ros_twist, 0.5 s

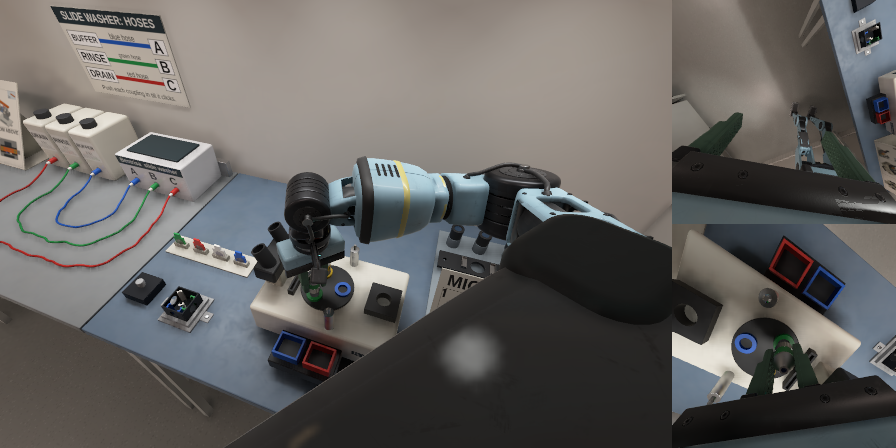R 431 -198 141, 0 1 -100, 12 99 1, 25. L 349 326 405, 0 -1 -100, 0 -100 1, 110. Base. Head -32 44. Camera 100 -43 654, 61 -38 -69, -53 -85 0

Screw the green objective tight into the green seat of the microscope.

right_twist: {linear: {x: 0.001, y: 0.000, z: -0.012}, angular: {x: 0.00, y: 0.01, z: 0.01}}
right_gripper: {position: 0.002}
left_twist: {linear: {x: 0.000, y: 0.000, z: 0.000}, angular: {x: 0.00, y: 0.00, z: 0.00}}
left_gripper: {position: 0.110}
cmd_vel: {linear: {x: 0.000, y: 0.000}, angular: {z: 0.000}}
head: {pan: 0.00, tilt: 0.00}
